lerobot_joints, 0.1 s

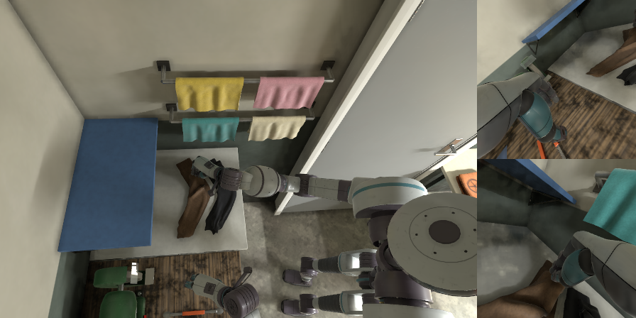R joints 36 25 -11 109 -13 -81 56, 768 -362 980, 38 -11 -92, 68 -64 36, 0, tips 20 49 153, 30 60 154, 5 61 155. L joints 63 47 -50 128 37 -86 52, 627 133 1041, 6 -1 -100, -98 16 -6, 62, tips 21 -17 153, 30 -99 154, 6 -99 154. Torso joints 524. Base. Camera 587 229 2227, -1 -49 -87, -99 -13 8
{"right_j1.pos": 35.9, "right_j2.pos": 24.6, "right_j3.pos": -11.2, "right_j4.pos": 109.5, "right_j5.pos": -12.8, "right_j6.pos": -80.9, "right_j7.pos": 55.9, "right_grip.pos": 0, "right_thumb_x.pos": 19.9, "right_thumb_y.pos": 49.3, "right_thumb_z.pos": 153.4, "right_index_x.pos": 29.8, "right_index_y.pos": 60.0, "right_index_z.pos": 154.0, "right_middle_x.pos": 5.3, "right_middle_y.pos": 61.4, "right_middle_z.pos": 155.0, "left_j1.pos": 62.7, "left_j2.pos": 47.3, "left_j3.pos": -49.9, "left_j4.pos": 127.5, "left_j5.pos": 36.8, "left_j6.pos": -86.0, "left_j7.pos": 51.9, "left_grip.pos": 52, "left_thumb_x.pos": 21.5, "left_thumb_y.pos": -16.7, "left_thumb_z.pos": 153.0, "left_index_x.pos": 30.2, "left_index_y.pos": -98.7, "left_index_z.pos": 154.2, "left_middle_x.pos": 5.7, "left_middle_y.pos": -99.1, "left_middle_z.pos": 154.3, "t1.pos": 524.1, "forward.pos": 0.0, "left.pos": 0.0, "turn_left.pos": 0.0}

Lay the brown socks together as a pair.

{"right_j1.pos": 36.2, "right_j2.pos": 24.5, "right_j3.pos": -10.5, "right_j4.pos": 106.1, "right_j5.pos": -12.2, "right_j6.pos": -78.9, "right_j7.pos": 56.8, "right_grip.pos": 0, "right_thumb_x.pos": 22.5, "right_thumb_y.pos": 64.0, "right_thumb_z.pos": 148.3, "right_index_x.pos": 29.1, "right_index_y.pos": 52.2, "right_index_z.pos": 150.9, "right_middle_x.pos": 6.0, "right_middle_y.pos": 56.4, "right_middle_z.pos": 152.2, "left_j1.pos": 62.6, "left_j2.pos": 47.3, "left_j3.pos": -49.9, "left_j4.pos": 127.4, "left_j5.pos": 36.8, "left_j6.pos": -85.9, "left_j7.pos": 51.9, "left_grip.pos": 52, "left_thumb_x.pos": 21.8, "left_thumb_y.pos": -16.2, "left_thumb_z.pos": 153.0, "left_index_x.pos": 30.2, "left_index_y.pos": -98.8, "left_index_z.pos": 154.2, "left_middle_x.pos": 5.7, "left_middle_y.pos": -99.1, "left_middle_z.pos": 154.3, "t1.pos": 524.4, "forward.pos": -0.1, "left.pos": -0.1, "turn_left.pos": 0.0}
